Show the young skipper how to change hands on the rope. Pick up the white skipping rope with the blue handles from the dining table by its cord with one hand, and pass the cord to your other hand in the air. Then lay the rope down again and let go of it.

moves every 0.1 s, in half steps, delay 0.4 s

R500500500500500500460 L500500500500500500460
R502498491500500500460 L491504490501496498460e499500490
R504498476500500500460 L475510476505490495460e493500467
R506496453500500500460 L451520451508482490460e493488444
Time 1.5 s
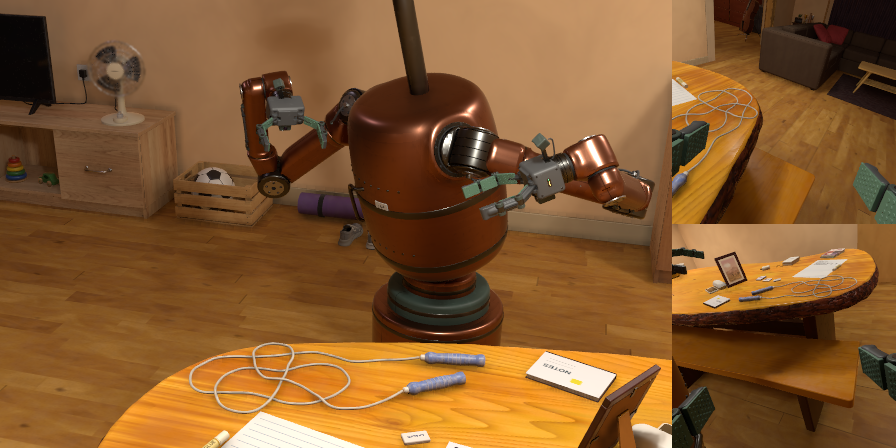C523 R475673787523538410403497475138e454728880 L570664664407535488490508599138e675685733

R506496432502500499460 L431528430513476486460e488470416
R509494419502498499460 L419534416514470484460e484454403
R510494414502498499460 L416538411516466481460e469460384
R509494412501500502460 L415540409514466482460e460452382
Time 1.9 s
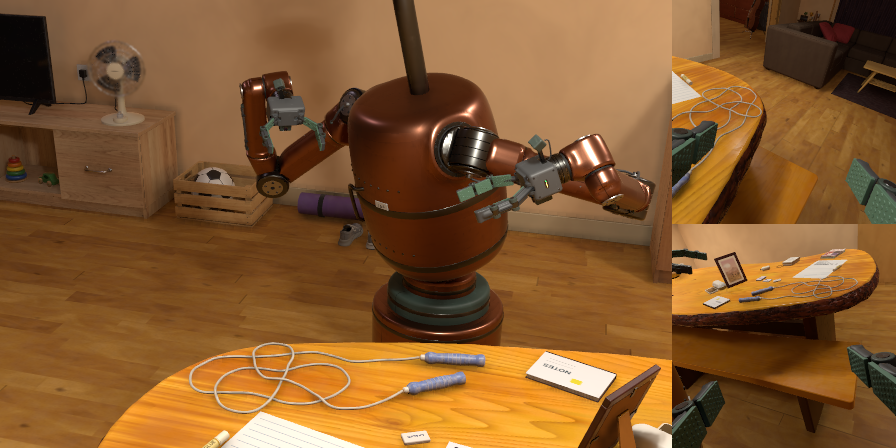C523 R476673784523538410403497475118e453727879 L568665661408537485487506599123e675685731

R510494414502500501460 L415540409514464482460e451444381
R510492414502500499462 L415542409514464482460e444426385
R510492414 L416544411514464482460e429432383
R510494414500500500500 L418548410514466482466e418424388
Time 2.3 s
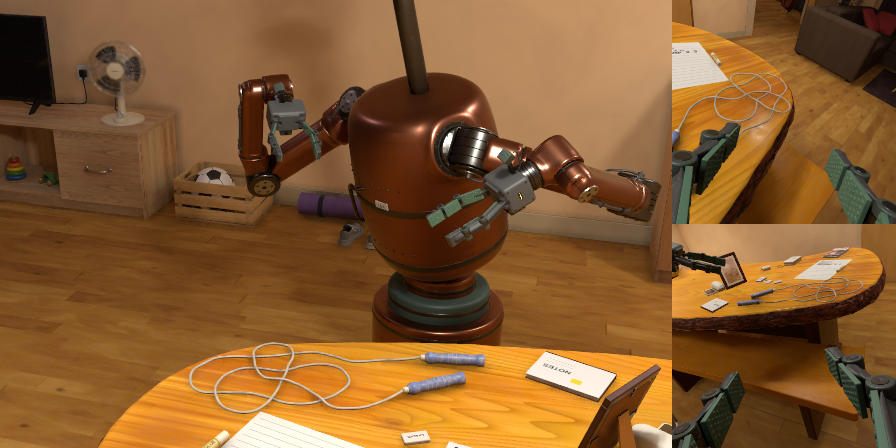C523 R478672770524539411404498473082e446723869 L553671646416548474470499595087e671679714

R510494414 L418550412514466482500
R510492414501500502500 L421554414516464481500
R510492414502500499500e495480421 L421558416516464481500e386422409
R509494412e499482419 L423564415516464481500e376430416
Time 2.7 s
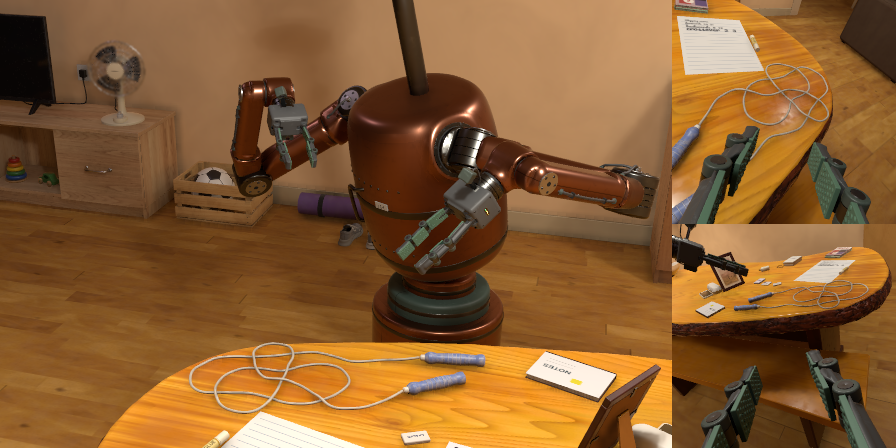C523 R479671754524540412404498473046e440717855 L538679630429560462450495586050e661668692

R511494412502498499500e504484422 L427566416514466482500
R510494414 L433574421514466482500
R510492414 L437582428514466482500
R510494423500500500500 L448586439512468482500
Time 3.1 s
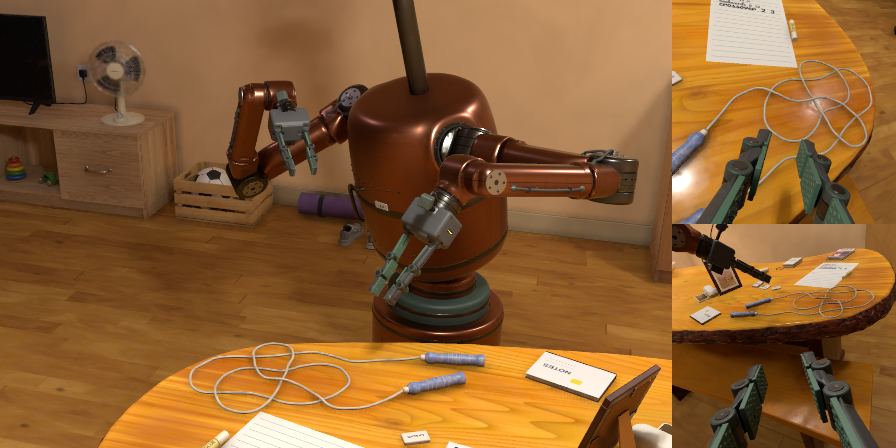C523 R481670738524541412404498473039e437713841 L523689614446572456432494573030e643653674

R509494433 L462580452510472485500
R505496451 L479564468508478490500
R503496466 L489546482504486493500
R503498481 L498528492501492496500
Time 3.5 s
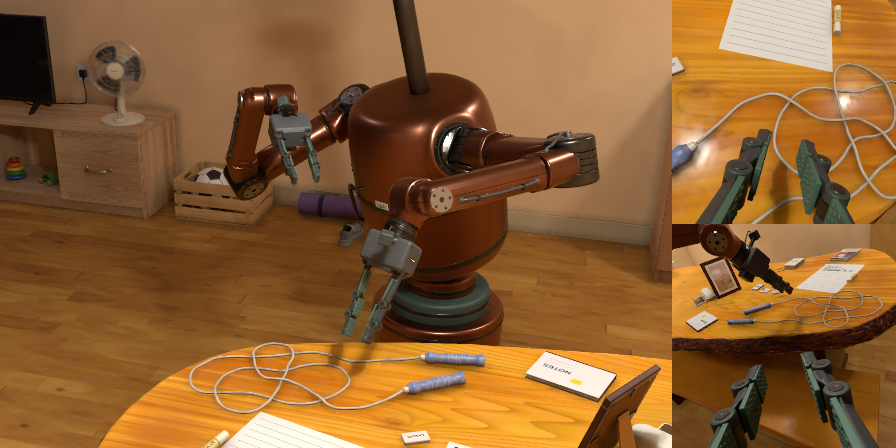C523 R483669722525542413404499472039e438709828 L511703600464581454418496557030e618639662

R502498491500500500500 L499514498
L500502500500498500500
R501498502
hold
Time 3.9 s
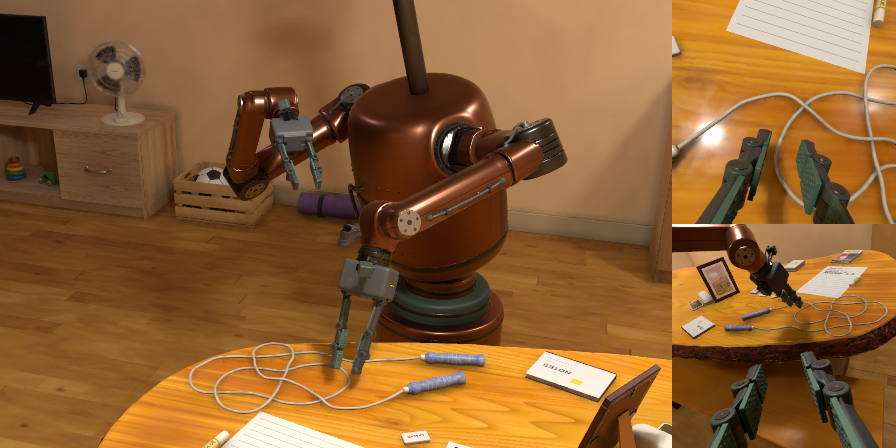C523 R484668713525543413404499472039e439706820 L506715594476586454412500547030e599633659

hold
hold
hold
R501498502
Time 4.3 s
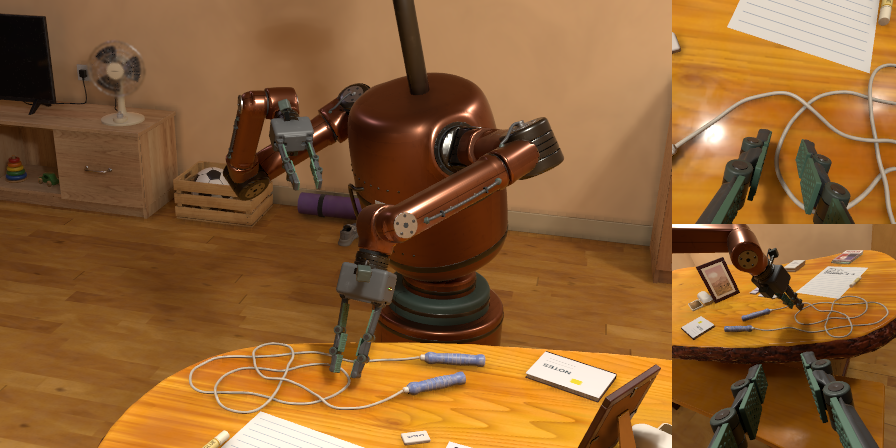C523 R484668712525543413404499472039e439706819 L506716594477586454411500546030e597632659

L502498501
hold
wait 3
L500502500
L502508499
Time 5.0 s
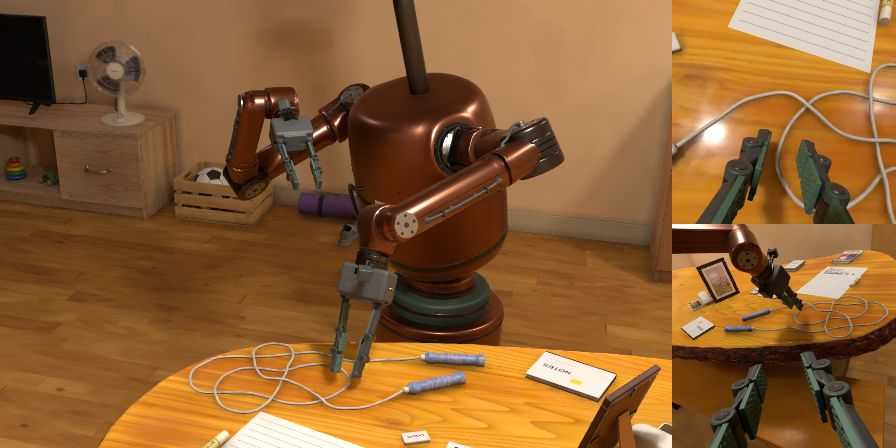C523 R484668712525543413404499472039e439706819 L507716594477586454411500546030e597632659

L502512499
L502512499
L502512501e494494502
L502512501e494494502
L501512502e494494502
L500512500e494498500
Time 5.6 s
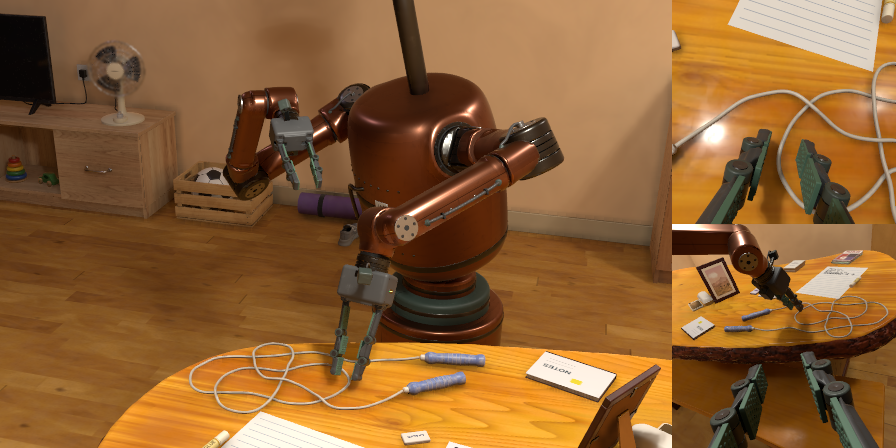C523 R484668712525543413404499472039e439706819 L507717594477586454411500546030e597632659

L500512500e494500500
L500512500e496502499
L501512502e496502499
L501512502e496500499
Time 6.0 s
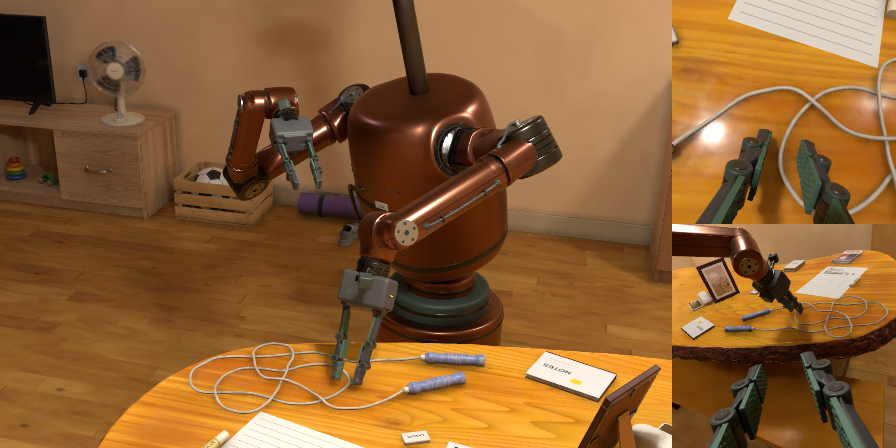C523 R484668712525543413404499472039e439706819 L507720594477586454411500546030e596632659

L500500500
hold
hold
hold
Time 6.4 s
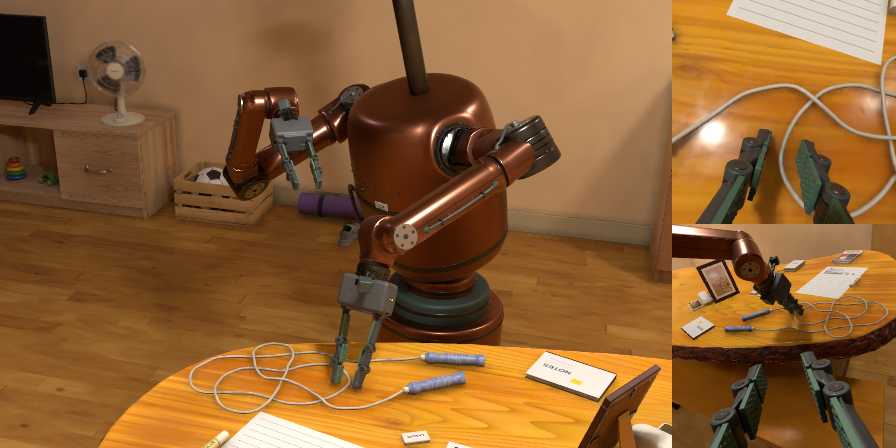C523 R484668712525543413404499472039e439706819 L507721594477586454411500546030e595632659

hold
R500500500
L501500502500500500490
L501500502501500502490
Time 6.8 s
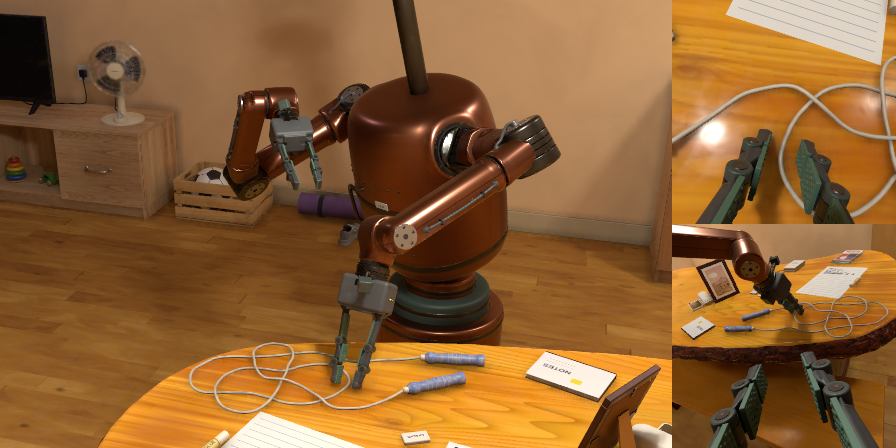C523 R484668712525543413404499472039e439706819 L507721594477586454411500546030e595632659

L502500501501500502472
L502498499
L500498500
hold
hold
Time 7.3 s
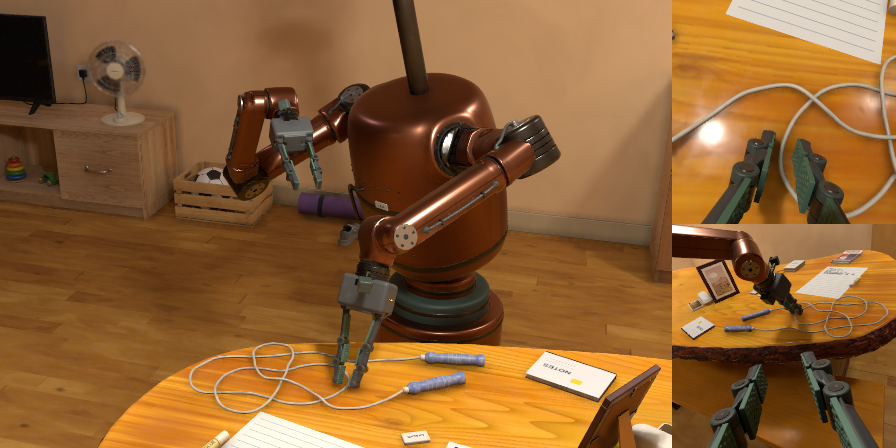C523 R484668712525543413404499472039e439706819 L507721594476586454411500546020e595632659

hold
hold
hold
hold
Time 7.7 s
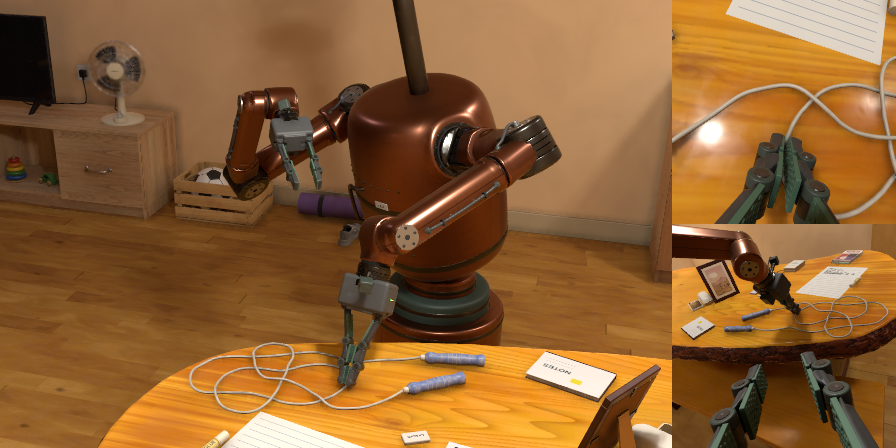C523 R484668712525543413404499472039e439706819 L507721594476586454411499546003e595632659

hold
R503498481 L501482502500502500500
R505494457 L501462502498504501500
R508490423502500499500 L499432502498506501500
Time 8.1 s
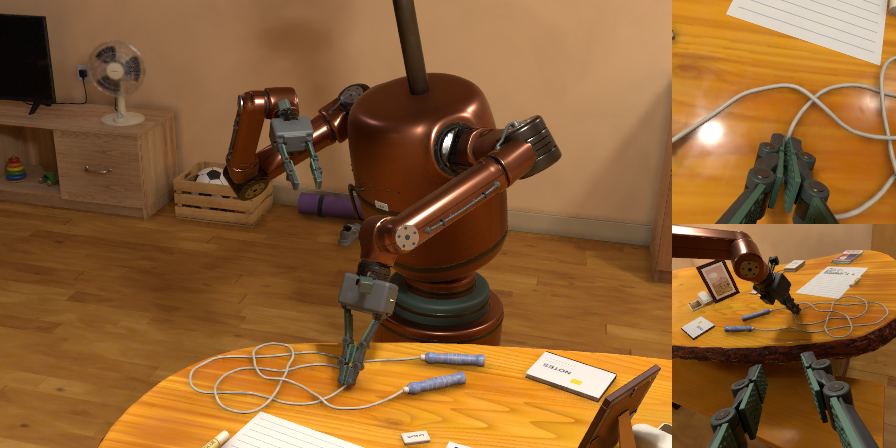C523 R484668712525543413404499472039e439706819 L507721594476586454411499546003e595632659

R509488402 L497414505498508501500
R513488387502498499500 L494394510498510501500
R512488385e529462417 L493384512496510501500
R514488384501500502500e535460416 L490378517496510501500
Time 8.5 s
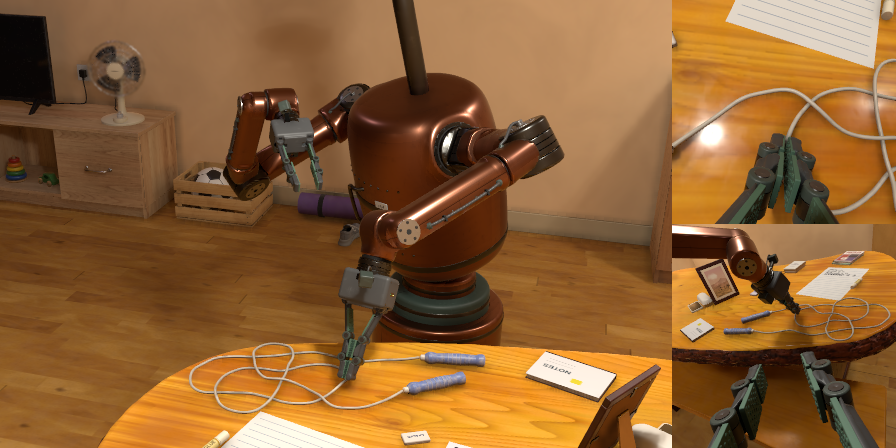C523 R485668707525543413404499471039e440705816 L507717594475585454412499547003e597632659

R514488384 L489378522496510501500
R516488384501500502500 L486378526496512501500
R516490384500500500500 L485378529496512501500
R518492383500500500500 L482380532496512501500
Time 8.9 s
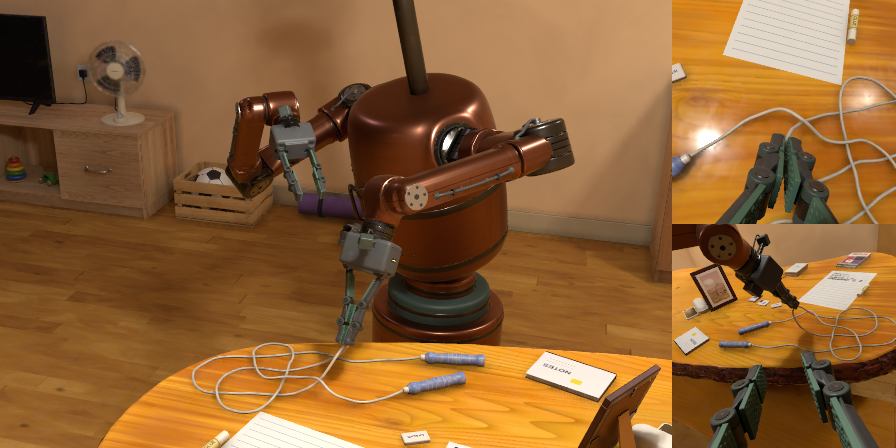C523 R487666687527544414405500470039e443698803 L506698596471584454415499552002e603632660

R519494385500502500500 L481380536498510501500
R520496385500502500500e563448427 L480382541498510501500
R521496388500502500500e568448430 L479386543496510501500
R521500403 L478400541496510501500
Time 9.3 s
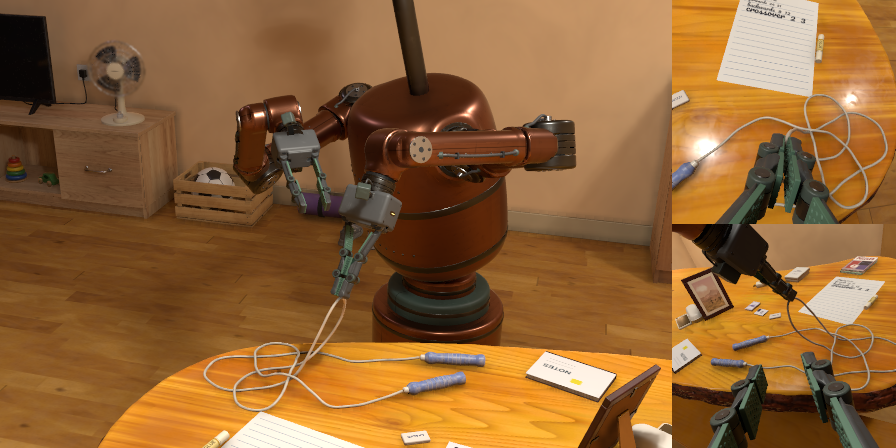C523 R489664666527546415405500469039e450689788 L504676600467583455419500559002e606632661

R520500420500502500500 L481416536496508501500
R514500444 L485438529498506501500
R510500462 L491454521498504501500
R505500480 L495476512
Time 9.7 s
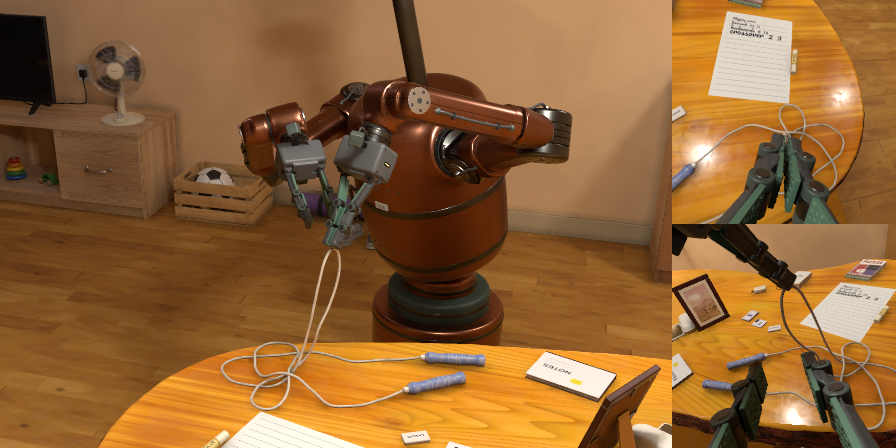C523 R493663645528547416405500469039e461679775 L500655608464582456423500564002e603627662

R502500491498500501500 L497488505501502502500
hold
hold
R501498502
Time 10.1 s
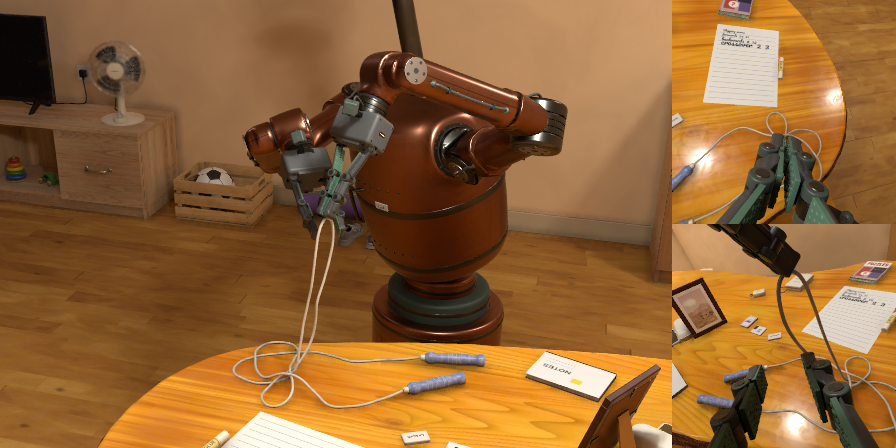C523 R496664635527548416405501469039e470672768 L497644612462581456425501567002e600623664

hold
R499498502
hold
hold
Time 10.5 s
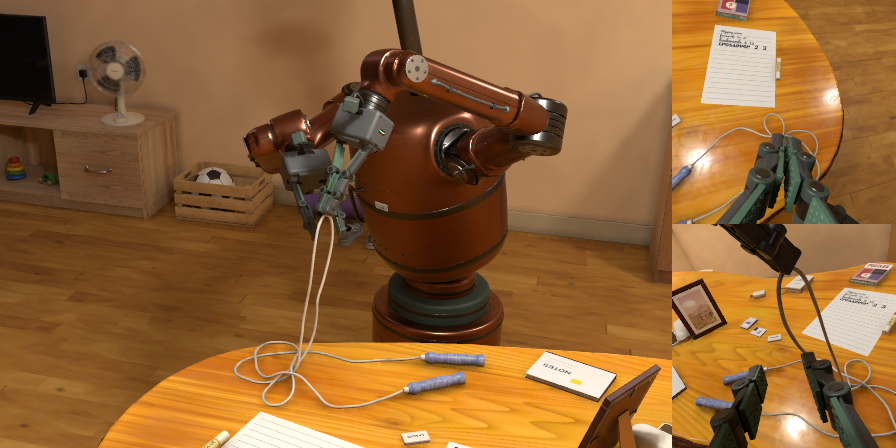C523 R496664634527547416405500469039e471671767 L497644612461581457426500567002e600623664

hold
hold
hold
hold
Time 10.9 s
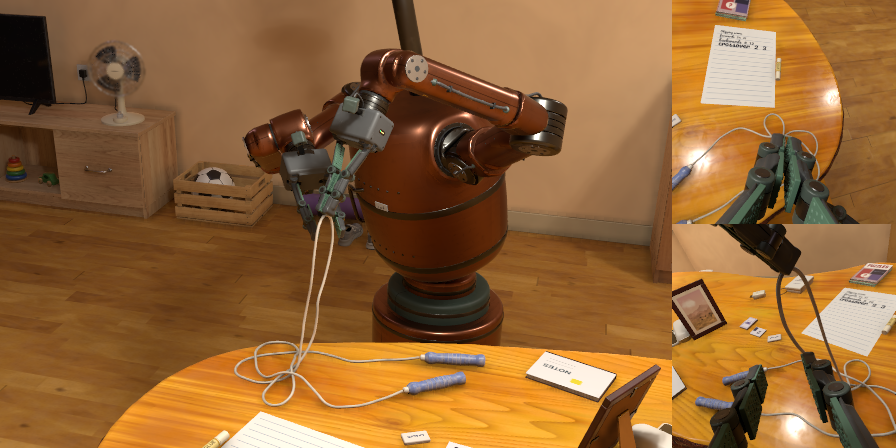C523 R496664634527547416405500469039e471671767 L497644612461581457426500567002e600623664

hold
hold
R499504475
R501508450
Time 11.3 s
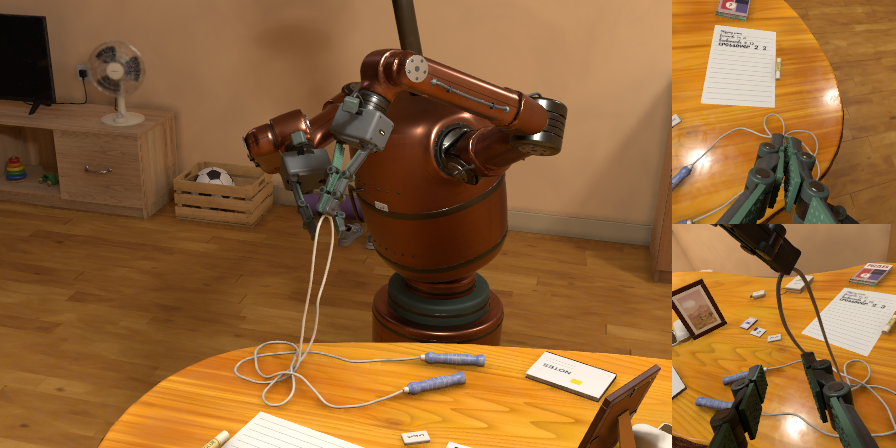C523 R496664634527547416405500469039e471671767 L497644612461581457426500567002e600623664

R506514430
R509514427498502501500
R510512439
R510510454
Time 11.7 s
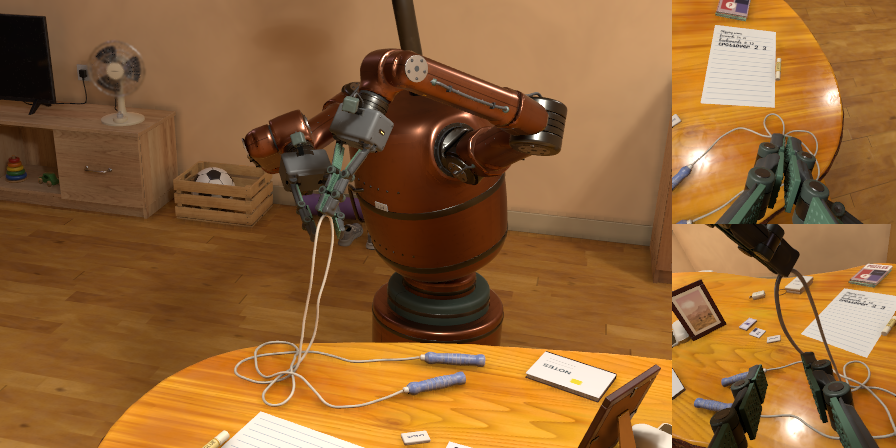C523 R496664632527547416405500469039e472671767 L497644612461581457426500567002e600623664

R508506475
hold
hold
R500500500501502502460
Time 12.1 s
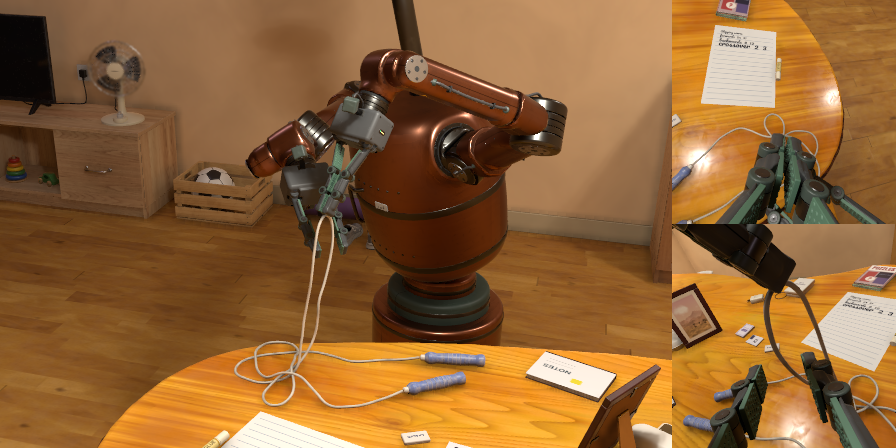C523 R497667620528547416405501469039e486658760 L497644612461581457426500567002e600623664

R502498499 L501498502
hold
hold
hold
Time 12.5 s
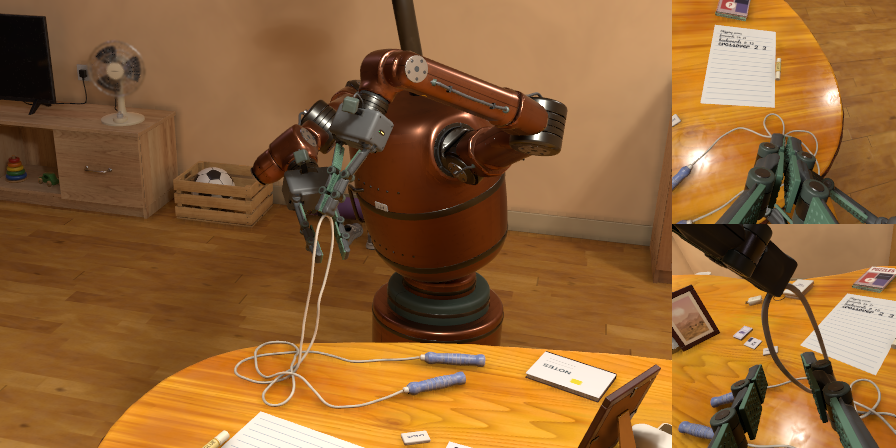C523 R498668617527547416405500469039e493651758 L497644612461581457426500567002e600623664

hold
R501498502
hold
hold
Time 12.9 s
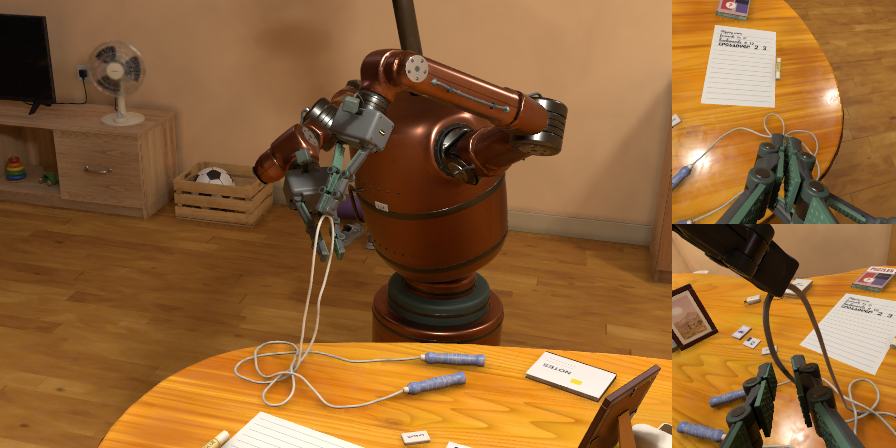C523 R498668617526547416405500470015e495650758 L497644612461581457426500567002e600623664

hold
hold
hold
hold
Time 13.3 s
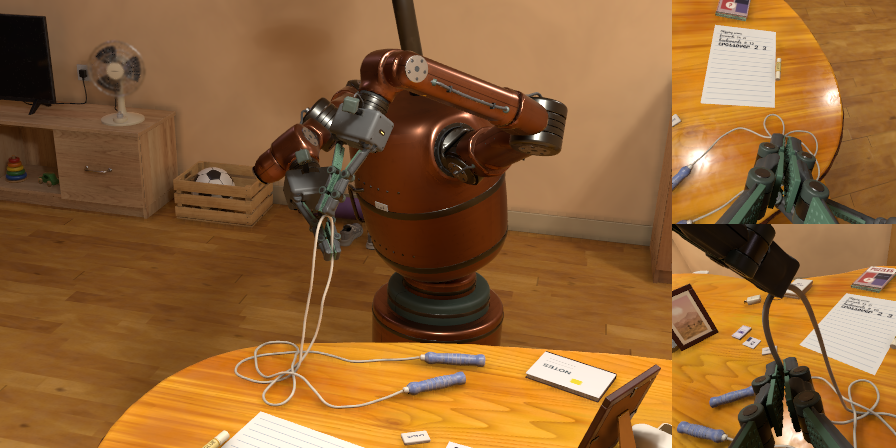C523 R498668617526547416405500470003e494650758 L497644612461581457426500567002e600623664

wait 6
L501498502500500500517
hold
hold
hold
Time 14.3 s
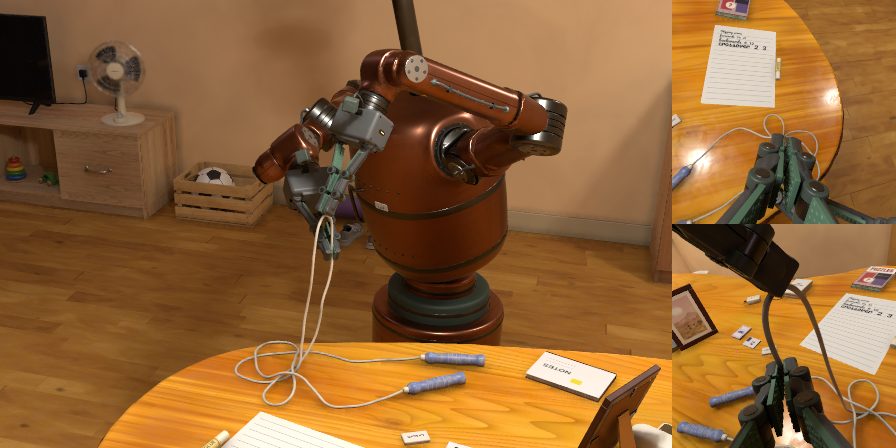C523 R498668617526547416405500470003e494650758 L497644612461581457426500567002e600623664

L501498502500500500514
R501500504 L509488510
R506506509 L522472519498500501516
R515518517500502500500 L545458527
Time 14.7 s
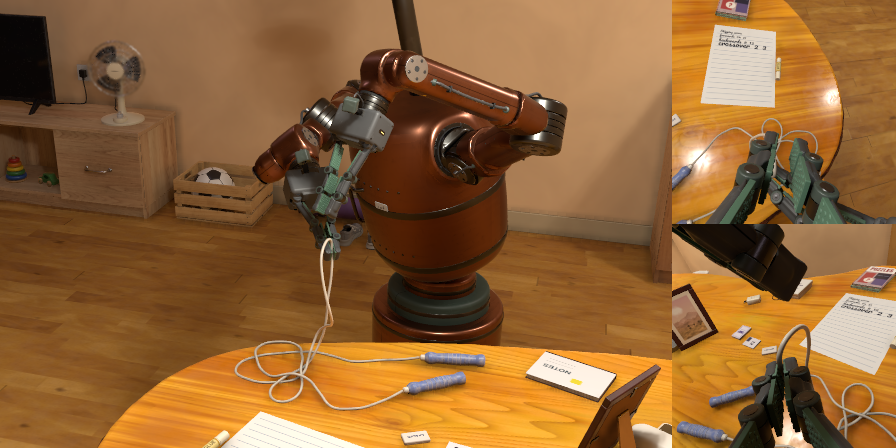C523 R498668617526547416405500470003e494650758 L497644612461581457426500567020e600623664

R526530526502504499500 L567452534499500498506
R535552538504508499500 L588458532
R546572546506510500500e453602525 L595466530501500498506
R547590545506510500500 L591478523
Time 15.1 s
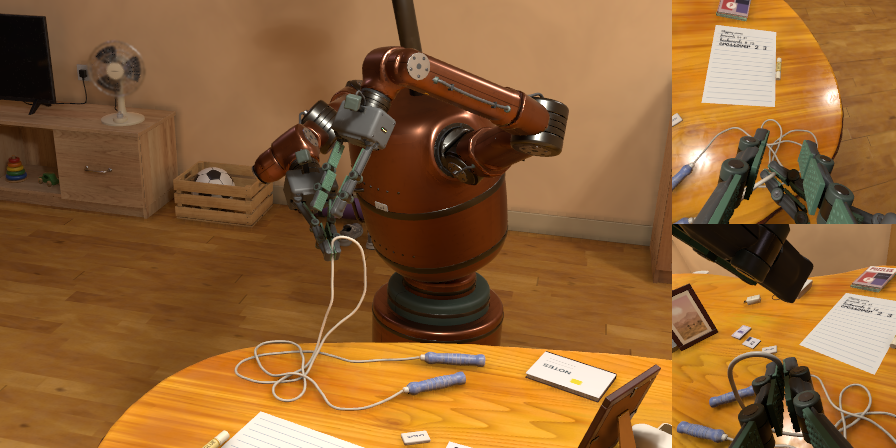C523 R498668617526547416405499470003e492653758 L499642613461581457426500567039e602623664

R545596537508510500500 L578486518
R540602524508510500500e490550515 L559492513e526530497
R535604513508512500500e500534508 L542496509e519518501
R530606496508512500500e518518497 L524498506
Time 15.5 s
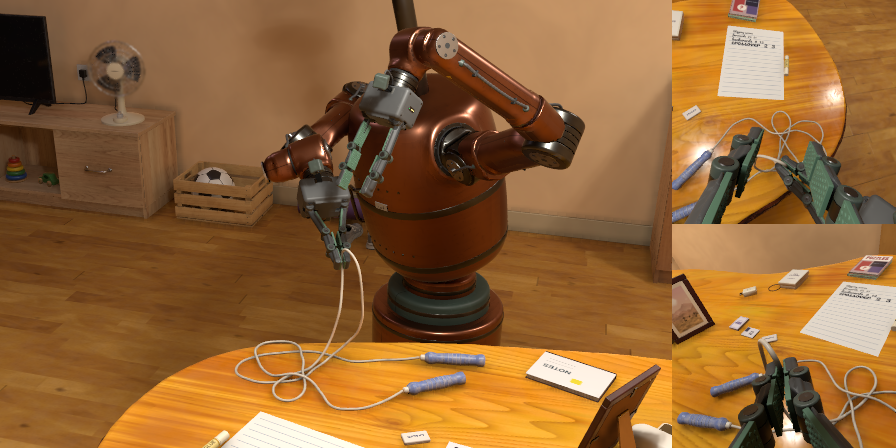C523 R504677623521549415403500475003e482670762 L513634619460581456426500567049e609629663

R526606481508512500500e536504486
R517592464506510500500e555488475 L502500501500500500500
R511572458505510503500e571480470
R507546463504508501500e569476473
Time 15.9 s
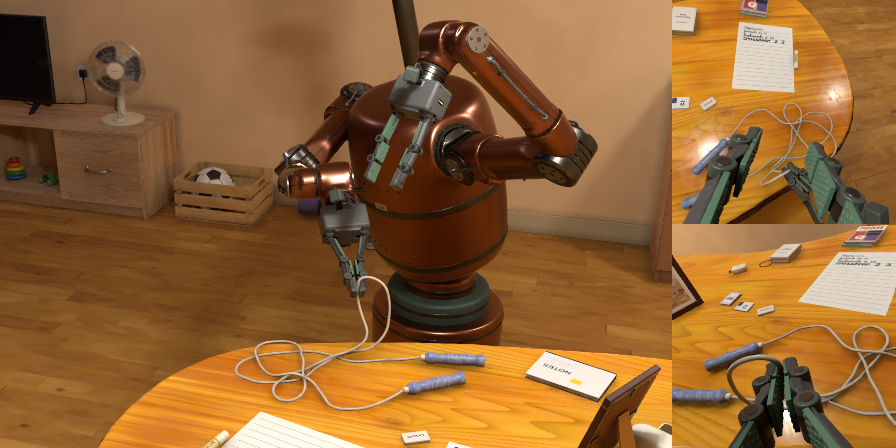C523 R512695628515552416402500483003e479682765 L524632622460581456426500567049e615636662

R511530472e556470477
R507518479e540454481
R498508486501502502500e529458486
R492498492e517474493
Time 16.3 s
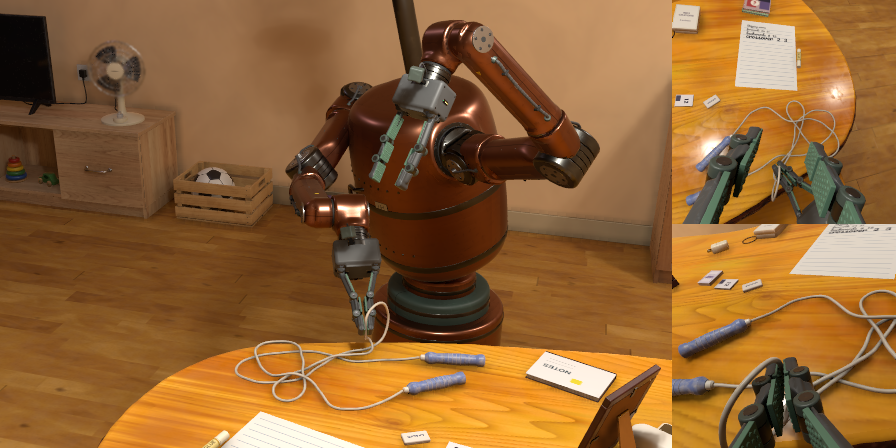C523 R515713623509556418401501489003e488682762 L526632622461581456426500567049e615637662

Re504492499
hold
hold
hold
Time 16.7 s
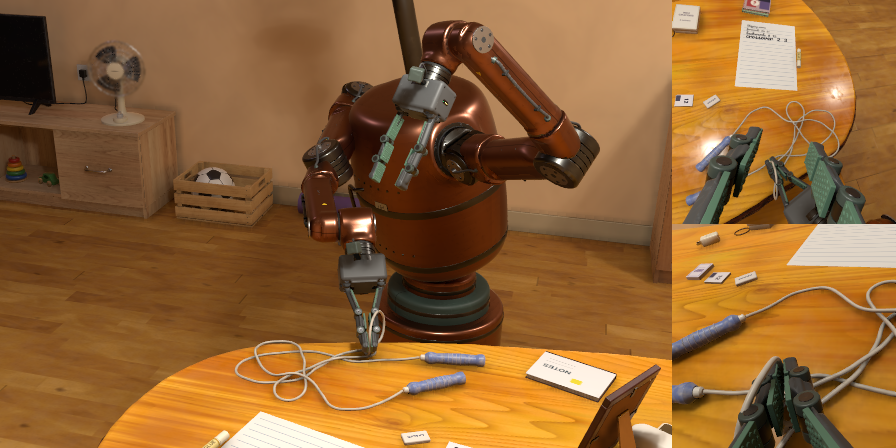C523 R517718618507557418400500492003e497675758 L526633622461581456426500567049e615637662

R501498502500500500519
hold
hold
hold
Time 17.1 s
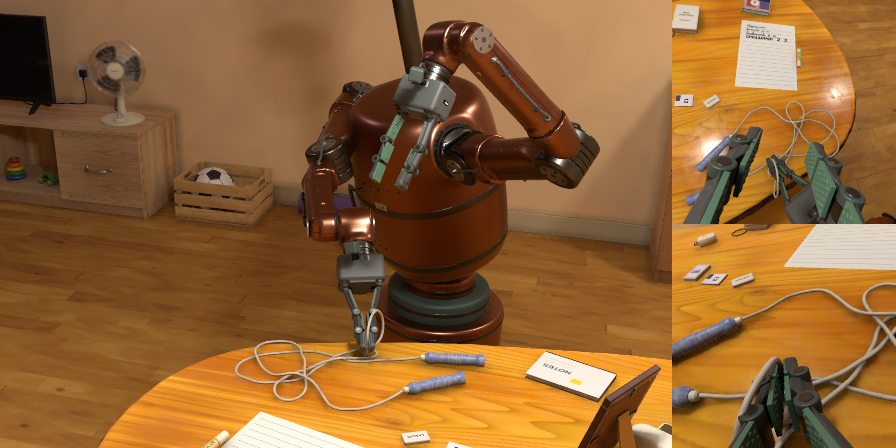C523 R516717618507557418400500492003e497674758 L526633622461581457426500567049e615637662

hold
hold
R501498502
R498492517
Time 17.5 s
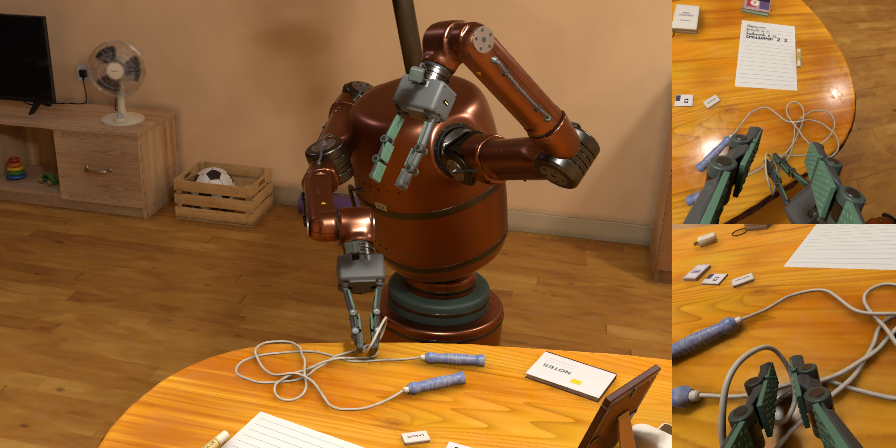C523 R516717618507557418400500492021e497674758 L526633622461581457426500567049e615637662

R496488538
R493476566
R491464589500500500533
R494440591
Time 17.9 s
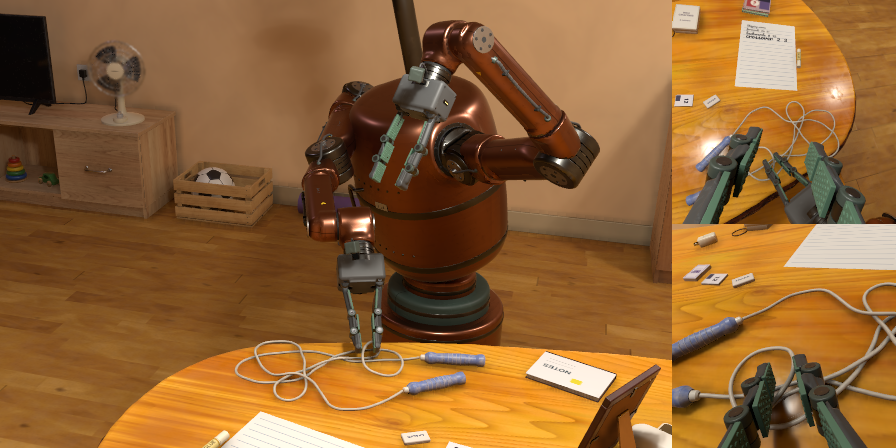C523 R516717618507557418400500492022e497674758 L526633622461581457426500567049e615637662

R494418576
R497406551
R498408530
R500426516
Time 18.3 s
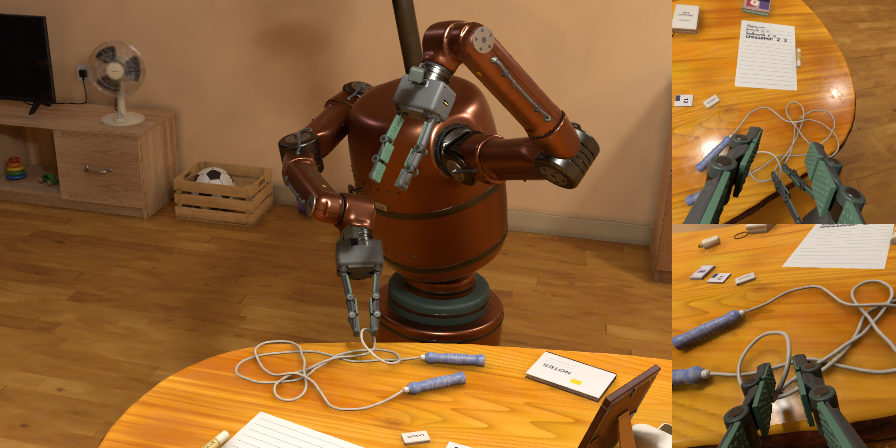C523 R515712630506556418400500493023e480671763 L526633622461581457426500567049e615637662

R500444508
R499466504
hold
hold
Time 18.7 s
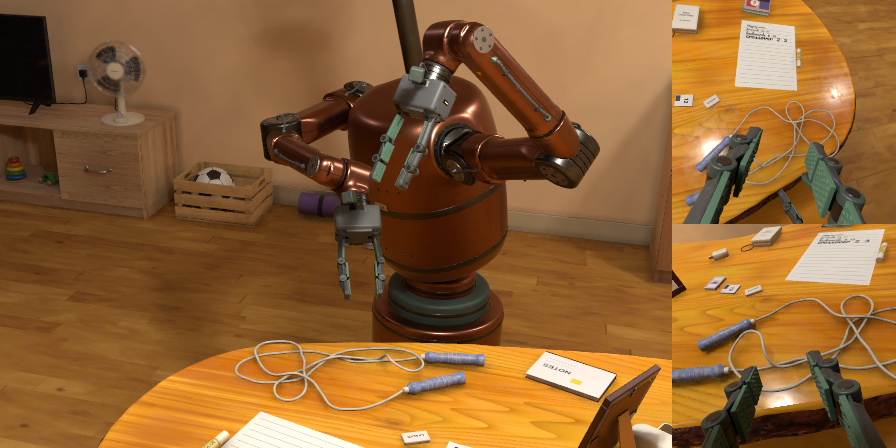C523 R514697638506557418400500492055e468662769 L526632622461581457426500567049e615637662

hold
hold
hold
hold
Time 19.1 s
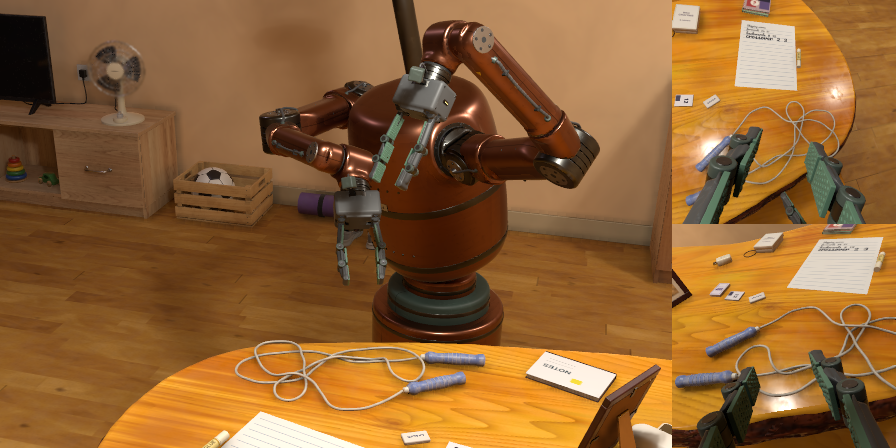C523 R514691639506557418400500492055e467658769 L526633622461581457426500567049e615637662

hold
hold
hold
hold
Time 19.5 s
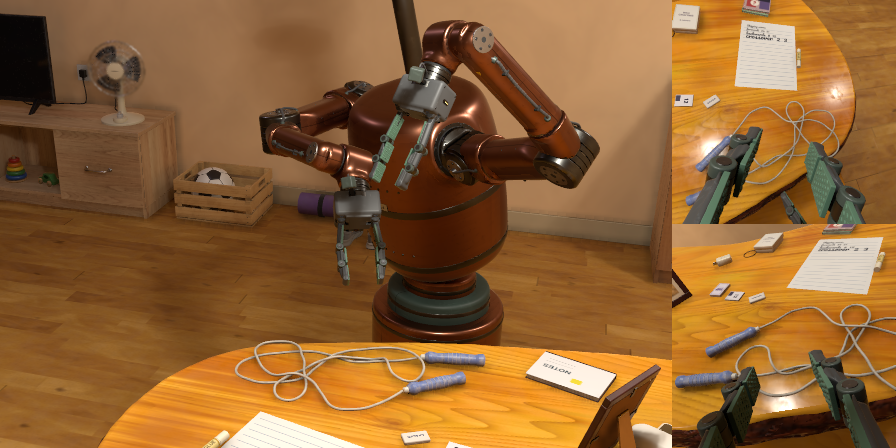C523 R514691639506557418400500492055e467658769 L526632622461581457426500567049e615637662

hold
hold
hold
hold
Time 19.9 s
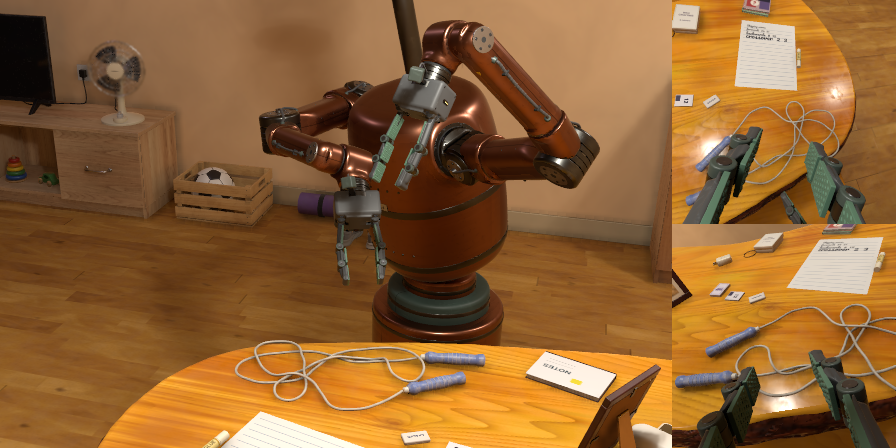C523 R514691639506557418400500492055e467658769 L526632622461581457426500567049e615637662

done
